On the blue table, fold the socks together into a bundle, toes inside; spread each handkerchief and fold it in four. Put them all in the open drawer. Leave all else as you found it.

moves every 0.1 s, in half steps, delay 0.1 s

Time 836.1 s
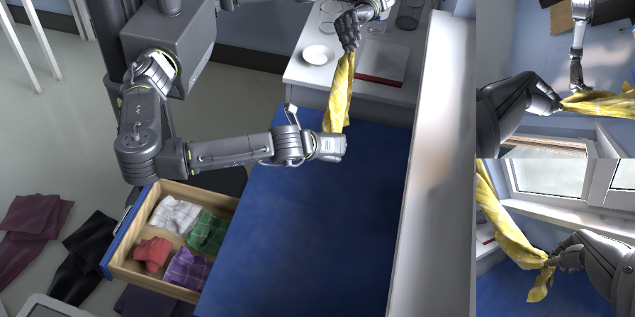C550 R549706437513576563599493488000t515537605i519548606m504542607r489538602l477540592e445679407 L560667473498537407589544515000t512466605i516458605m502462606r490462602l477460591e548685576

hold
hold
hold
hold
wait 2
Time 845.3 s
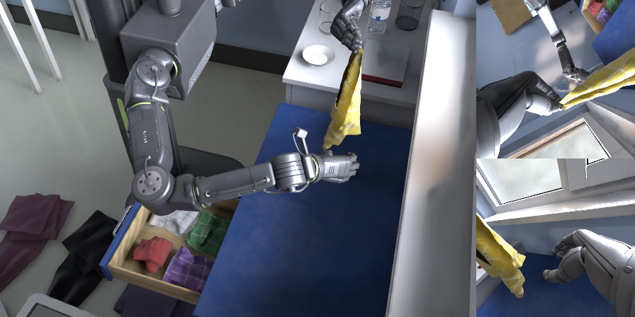C550 R555715435526557578595499469034t513516605i518563605m503563605r489563602l477564592e449710408 L563666473535530411593500537000t512466605i516458605m502462606r490462602l477460591e547677584

R512494538505522496500 L502496504500466500500
R512494538507522497500 L501498503500464500500
R512496538507522497500 L501498503500464500500t503478490
R512496538505522496500 L501498503500464500500
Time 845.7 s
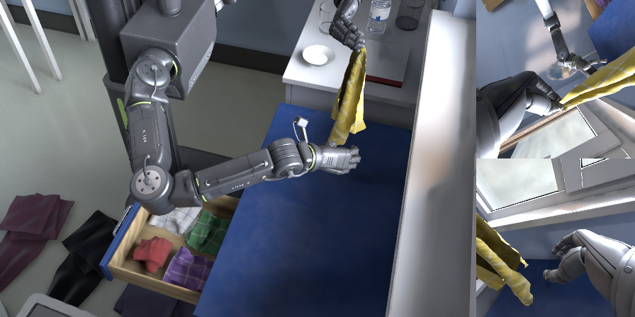C550 R558715441536554576590499457034t513516605i518563605m503563605r489563602l477564592e448709408 L565666474552531420584500555000t512465605i516458605m502462606r490462602l477460591e544671589

R512496538504522498500 L502496501500466500500
R512494538504522498500 L502496501500466500500
R514494539506522499500 L500496500500466500500
R514494539507522497500 L500498500500464500500
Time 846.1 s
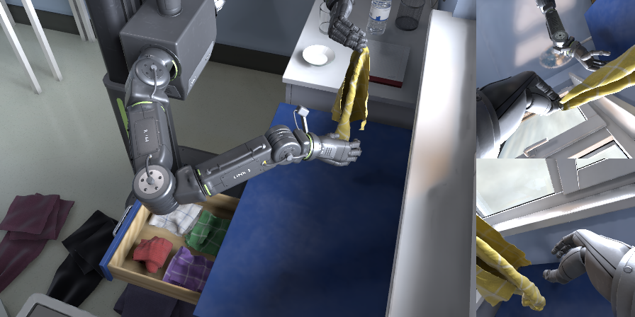C550 R561714446546552572584499446034t513516605i518563605m503563605r489563602l477564592e449709408 L566666474567531432571500570000t512465605i516458605m502462606r490462602l477460591e539658591

R512494538505522496500 L502498501500464500500
R512494538505522496500 L503498502500464500500
R511494535505522496500 L506496506501466498500
R512496531504518498500 L506494506501470498500
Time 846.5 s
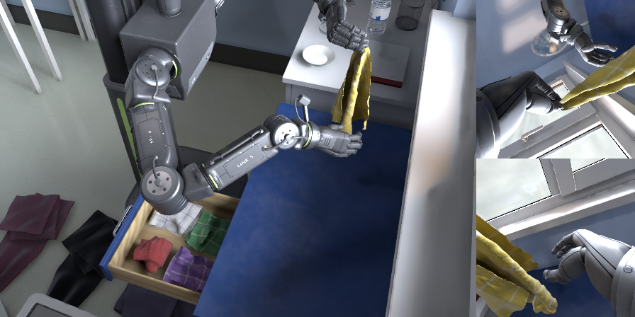C550 R563713452556549567577500436034t513516605i518563605m503563605r489563602l477564592e453711409 L566666473578531446557501582000t512465605i516458605m502462606r490462602l477460591e523637585

R508496521504514498500 L506494506501478498500
R505496515 L504496505500486500500
hold
hold
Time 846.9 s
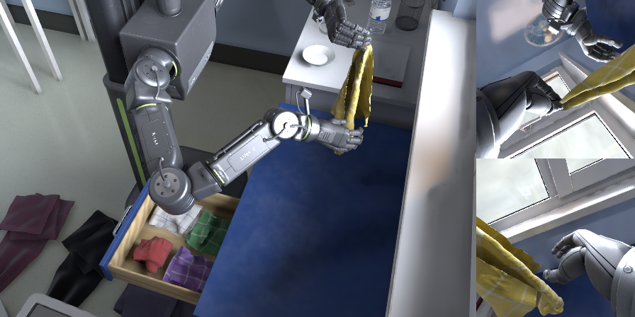C550 R565713455561547564572500431034t513516605i518563605m503563605r489563602l477564592e457714411 L568665474584531456547500588000t512465605i516458605m502462606r490462602l477460591e508627576

hold
hold
hold
hold
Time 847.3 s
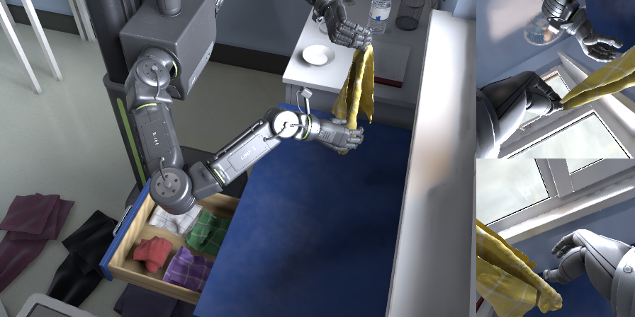C550 R565713455561547564572500430034t513516605i518563605m503563605r489563602l477564592e457715411 L568665474585531456546500589000t512465605i516458605m502462606r490462602l477460591e507627576

hold
hold
hold
hold
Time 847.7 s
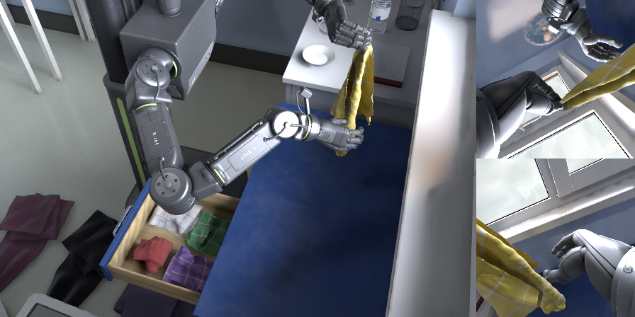C550 R565713455561547564572500431034t513516605i518563605m503563605r489563602l477564592e457715411 L568665474585531456546500589000t512465605i516458605m502462606r490462602l477460591e507627576

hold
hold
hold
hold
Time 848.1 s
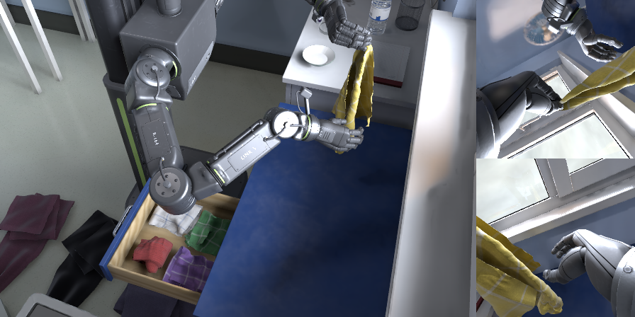C550 R565713455561547564572500431034t513516605i518563605m503563605r489563602l477564592e457715411 L568665474585531456546500589000t512465605i516458605m502462606r490462602l477460591e507627576

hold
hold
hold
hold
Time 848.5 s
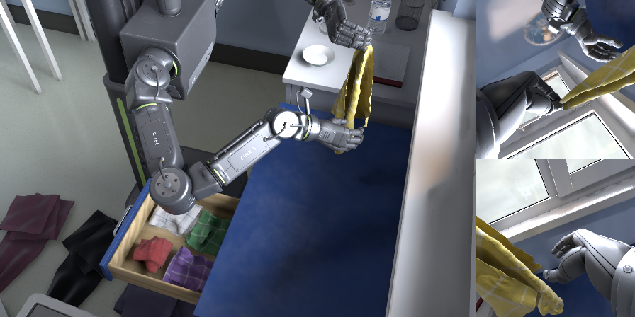C550 R565713455561547564572500431034t513516605i518563605m503563605r489563602l477564592e457715411 L568665474585531456546500589000t512465605i516458605m502462606r490462602l477460591e507627576

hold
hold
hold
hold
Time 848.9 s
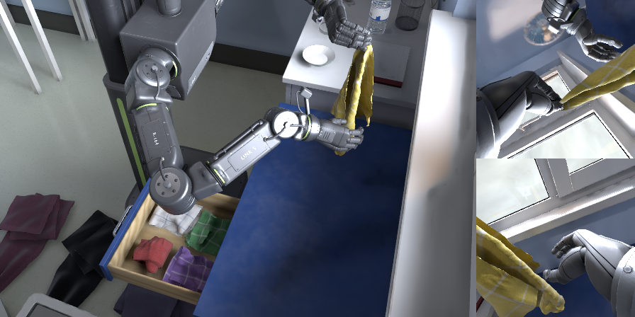C550 R565713455561547564572500431034t513516605i518563605m503563605r489563602l477564592e457715411 L568665474585531456546500589000t512465605i516458605m502462606r490462602l477460591e507627576

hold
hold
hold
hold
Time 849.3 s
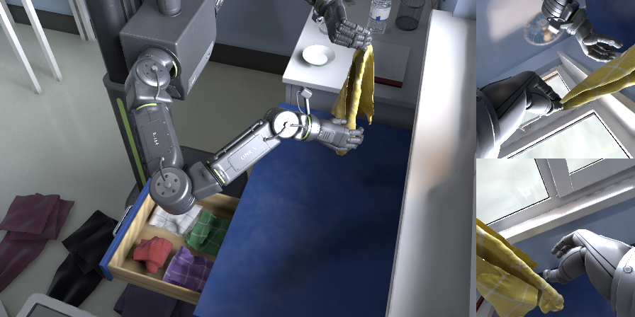C550 R565713455561547564572500431034t513516605i518563605m503563605r489563602l477564592e457715411 L568665474585531456546500589000t512465605i516458605m502462606r490462602l477460591e507627576

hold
R506502506500494500500
R516504508500488500500
R528506512500480500500e523490505
R538508514500472500500
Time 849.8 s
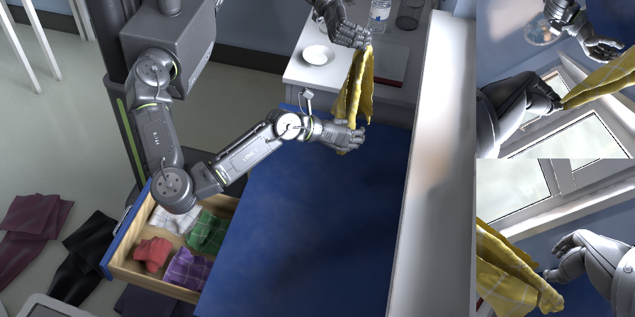C550 R567714456559547566575500433034t513516605i518563605m503563605r489563602l477564592e458715411 L568665474585531456546500589000t512465605i516458605m502462606r490462602l477460591e507627576

R543508517500468500500
R544508516498468499500
R537506513498472499500
R529504511498480499500
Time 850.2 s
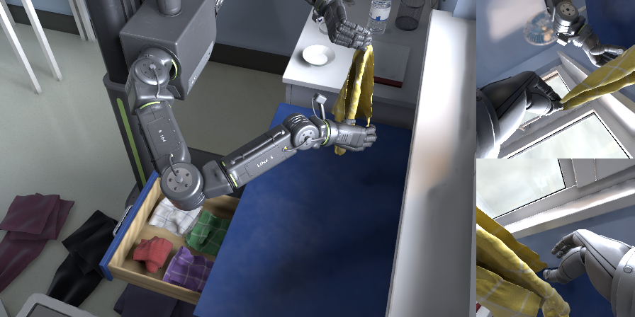C550 R573715459546547575585500448034t513516605i518563605m503563605r489563602l477564592e463713412 L568665474585531456546500589000t512465605i516458605m502462606r490462602l477460591e507627575

R516500508500488500500
hold
hold
hold
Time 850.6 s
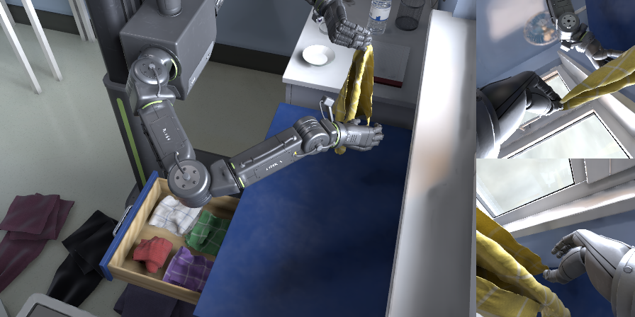C550 R576716459540547578589501454034t513516605i518563605m503563605r489563602l477564592e467712414 L568665474585531456546500589000t512465605i516458605m502462606r490462602l477460591e507627575

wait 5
R502502508
R505506515
R509512524
R510514530501500498500
R512518533
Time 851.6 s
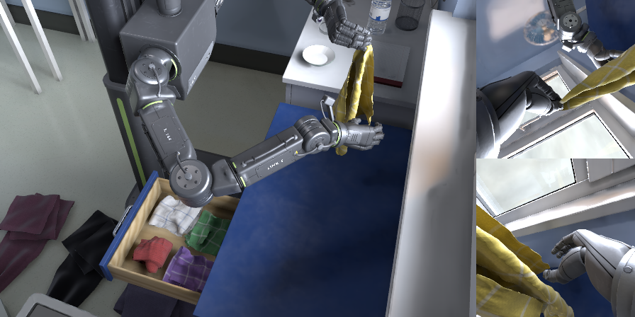C550 R577717461541547578589500454034t513516605i518563605m503563605r489563602l477564592e468713414 L568665474585531456546500589000t512465605i516458605m502462606r490462602l477460591e507627575

R511518535
R510514530
R507510523498498499500
hold
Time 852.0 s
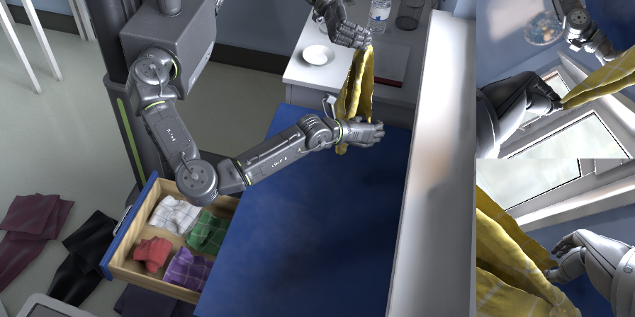C550 R579720466541547578589500454034t513516605i518563605m503563605r489563602l477564592e471715417 L568665474585531456546500589000t512465605i516458605m502462606r490462602l477460591e507627575

R500502507
R500500504500500500500
hold
hold
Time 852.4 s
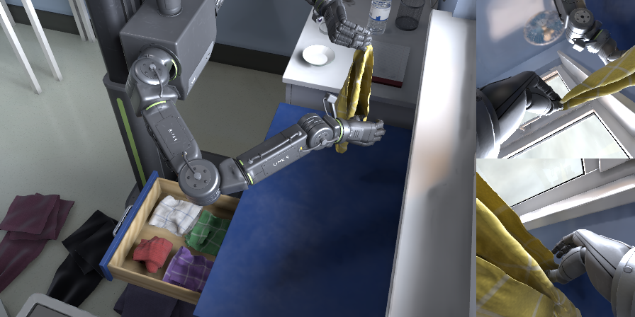C550 R580721467540547579589500455034t513516605i518563605m503563605r489563602l477564592e472716417 L568665474585531456546500589000t512465605i516458605m502462606r490462602l477460591e507627575

hold
Rt500504500i500497500m500496500r500497500l500497500
Rt500506500i500495500m500495500r500495500l500495500
Rt500506500m500495500
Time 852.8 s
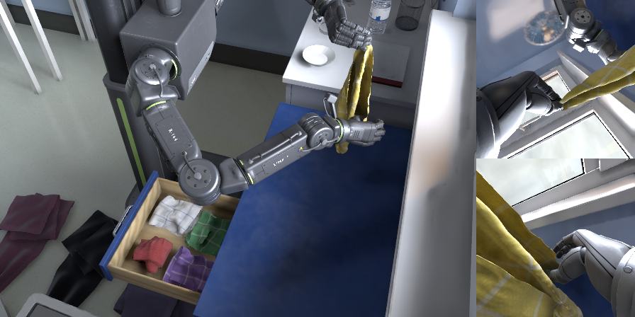C550 R580721468540547579589500454033t513516605i518562605m503562605r489563602l477564592e472716417 L568665474585531456546500589000t512465605i516458605m502462606r490462602l477460591e507627575

Rt500505500i500495500m500495500r500495500l500495500
Rt500505500i500495500m500495500r500495500l500495500
Ri500495500m500495500r500495500l500495500
Rt500504500i500495500m500495500r500495500l500495500
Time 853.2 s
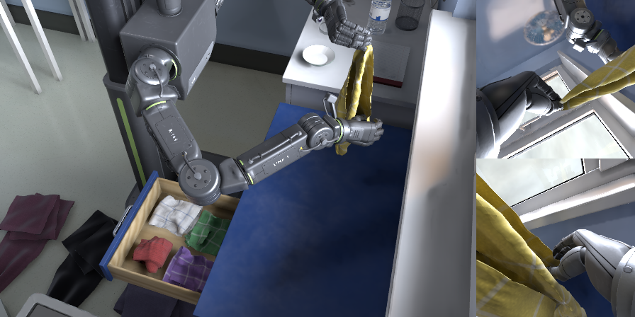C550 R580721468540547579589500454020t513523605i518556605m503556605r489557602l477558592e472716417 L568665474585531456546500589000t512465605i516458605m502462606r490462602l477460591e507627575

Rt500504500i500495500m500495500r500495500l500495500
Rt500505500i500495500m500495500r500495500l500495500
Rt500505500i500495500m500494500r500495500l500495500
Rt500505500i500495500m500494500r500495500l500495500
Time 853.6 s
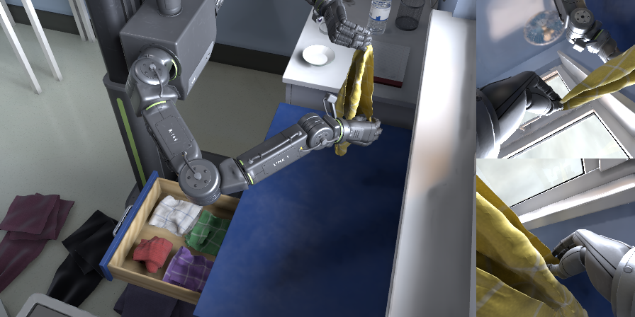C550 R580721468540547579589500454009t513528605i518550605m503550605r489551602l477552592e472716417 L568665474585531456546500589000t512465605i516458605m502462606r490462602l477460591e507627575

Rt500505500i500495500m500494500r500495500l500495500
Rt500505500i500494500r500494500l500495500
Rt500502499i500498499m500499499r500494500l500496500
Rt500510496i499494497m500497498r500494500l500494500
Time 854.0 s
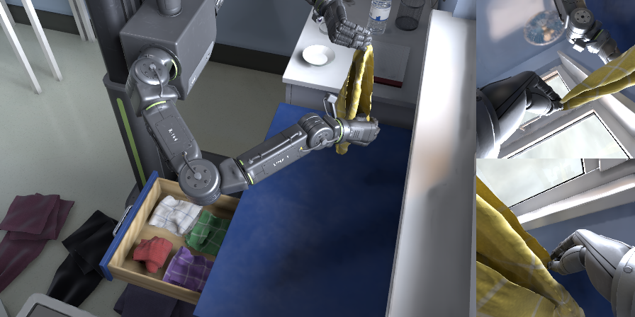C550 R580721468540547579589500454000t513533605i518545606m503543606r489545602l477546592e472716417 L568665474585531456546500589000t512465605i516458605m502462606r490462602l477460591e507627575

Rt501518493i499490496m501494498
Rt502522490i499487495m501493497
hold
Rt502520491m500494497
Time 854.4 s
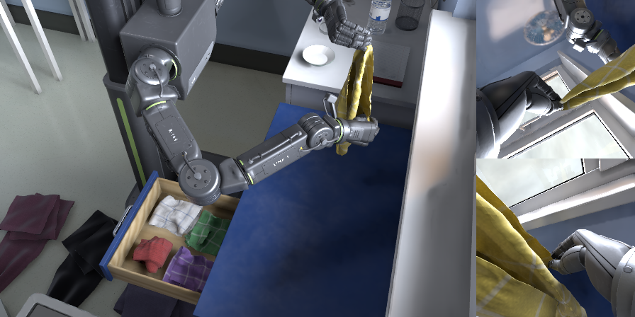C550 R580721468540547579589500454000t513536604i518544606m504541605r489539602l476540592e472716417 L568665474585531456546500589000t512465605i516458605m502462606r490462602l477460591e507627575

hold
hold
hold
hold
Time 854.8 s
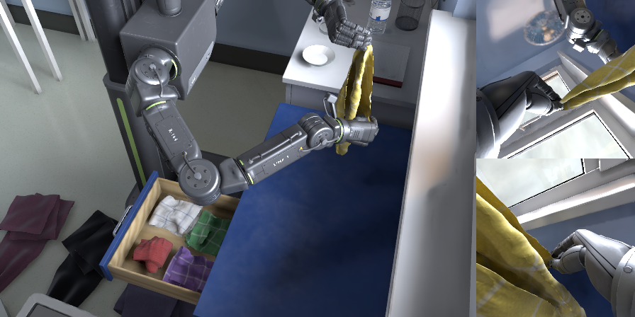C550 R580721468540547579589500454000t514536604i519544606m503540605r489539602l476540592e472716417 L568665474585531456546500589000t512465605i516458605m502462606r490462602l477460591e507627575

R496498500 L497500501500508500500
R493496496498500499500 L496500502500516500500
R490496489497498501500 L496502502500526500500
R489494484494498501500 L497502505500534500500
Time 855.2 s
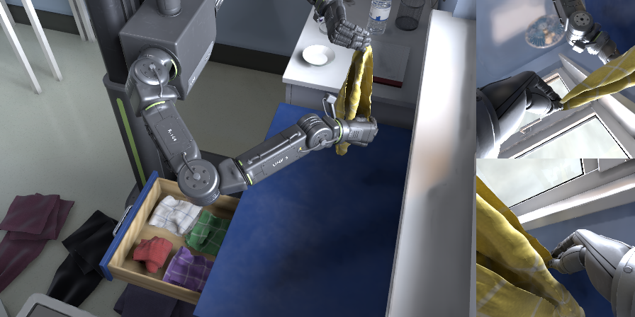C550 R579720467540547578589500454000t514536604i519544606m503540604r489539602l476540592e472716417 L567666474582531452550500586000t512465605i516458605m502462606r490462602l477460591e511628578

R484494476493496500500 L500500507500538500500
R481492470490496501500 L505496510498538499500
R477492465490496501500 L506496513498538499500
R475492461487496502500 L503500511498540499500
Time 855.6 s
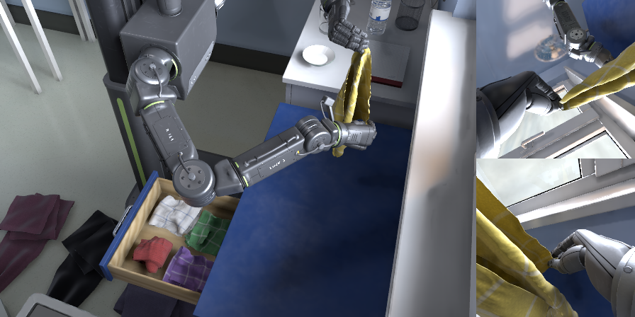C550 R577720463539551577590498456000t514537604i519544606m503540604r489539602l476540592e469714415 L567666473571532437567499574000t512465605i516458605m502462606r490462602l477460591e532648589

R471492459487494502500 L498502508498542499500
R469492455486494501500 L497506505497542501500
R468492450485494502500e468478483 L495510504497542501500
R465492446482492503500 L494516501497542501500
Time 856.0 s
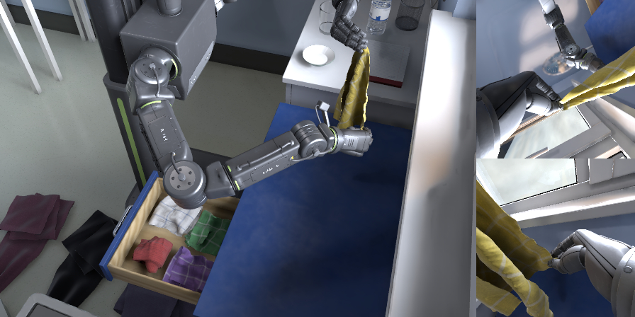C550 R572719455536556574591496459000t514537604i519544606m503540604r489539602l476540592e465712413 L566667474554531422582500557000t512465605i516458605m502462606r490462602l477460591e543668590

R462490439482492503500 L493520500496542500500i500514494
R458490434479490504500 L493526500496540500500
R455490432475490503500 L492532502497536498500
R452488433473490502500 L490538501498532496500
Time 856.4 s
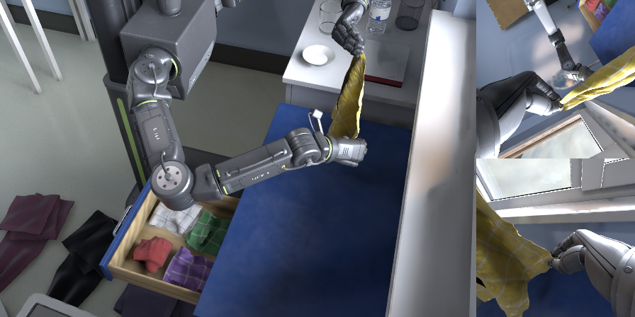C550 R566718445532565569593493464000t514537604i520544606m503539604r489539602l476540592e459708410 L565671473535530411593500536000t512465605i517459605m502462606r490462602l477460591e547680585

R449486434469490500500 L492546502496526495500
R447484434467490501500 L493554500497522493500
R446482439465490500500 L493562500495518492500
R446482443464488501500 L493568500494516491500
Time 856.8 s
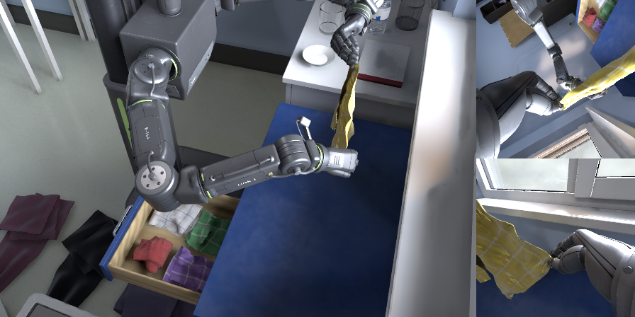C550 R558717433528576558595488471000t514537604i520544606m503539604r489539602l476540592e451705408 L563678473522527406597498522000t512466605i517459605m502462606r490462602l477460591e548687582

R449480452462488500500 L493574500492514490500
R453476462461488499500 L493576503492514490500
R458474472461490499500 L494578506493512489500
R462474481460492496500 L496578507493510489500
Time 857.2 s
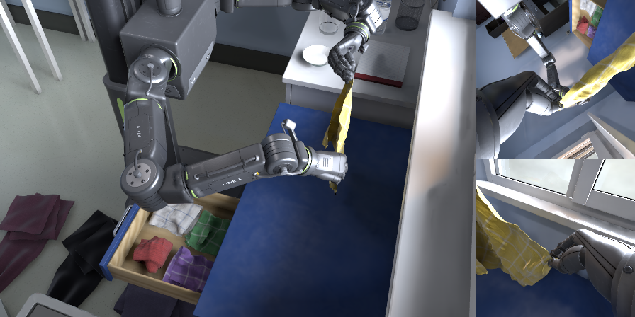C550 R550714425525587543596482480000t514537604i520544606m503539604r489539602l476540592e445702406 L562690473515522404599494514000t512466605i517459605m502462605r490462602l477460591e549696581

R467472489460494496500 L495578509490510489500
R468470494461496495500 L495576509490508489500
R477472500468496494500 L496564510491506492500
R482478503475498494500 L498550508494504494500
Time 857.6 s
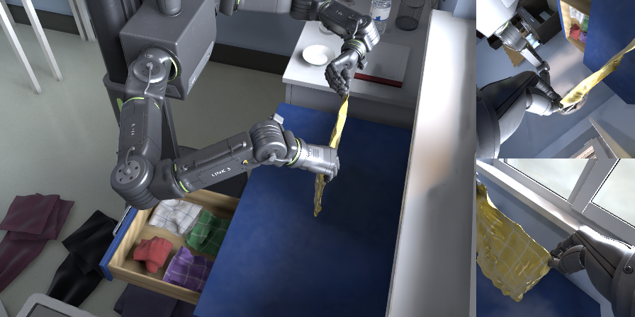C550 R544710422526594523596476488000t514537604i520544606m503539604r489539602l476540592e440699406 L561703473511516402599488509000t512465605i517460605m502462605r490462602l477460591e548705582

R491486504485498498500 L499528506
L498514503499502497500
hold
L498500503
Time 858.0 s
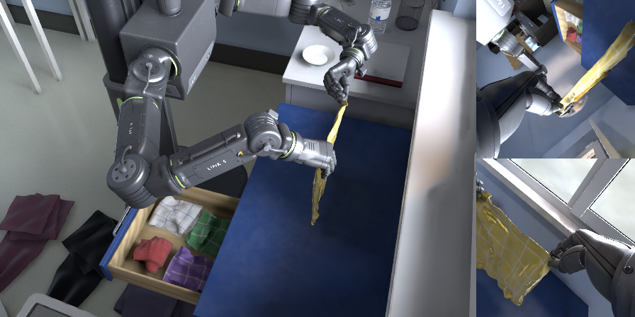C550 R543708421527595515596474491000t514537604i520544606m503539604r489539602l476540592e439698406 L561708474510514402599486508000t512465605i517460605m502462605r490462602l477460591e547709583

hold
hold
hold
hold
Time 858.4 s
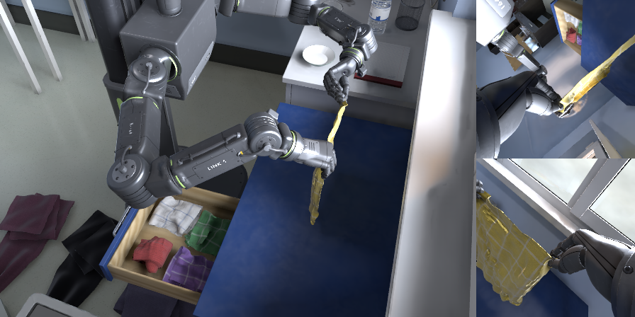C550 R543708421527595515596474491000t514537604i520544606m503539604r489539602l476540592e439698406 L561708474510514402599486508000t512465605i517460605m502462605r490462602l477460591e547709583

hold
hold
hold
hold
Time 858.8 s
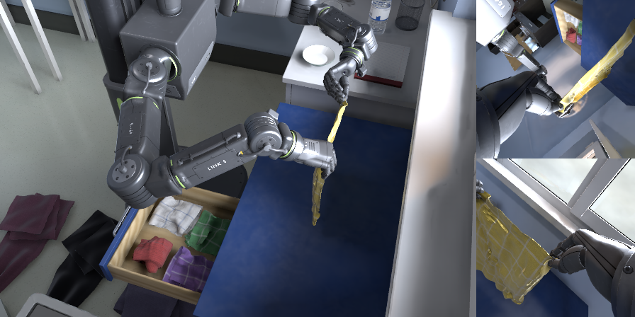C550 R543708421527595515596474491000t514537604i520544606m503539604r489539602l476540592e439698406 L561708474510515402599486508000t512465605i517460605m502462605r490462602l477460591e547709583

hold
hold
hold
hold
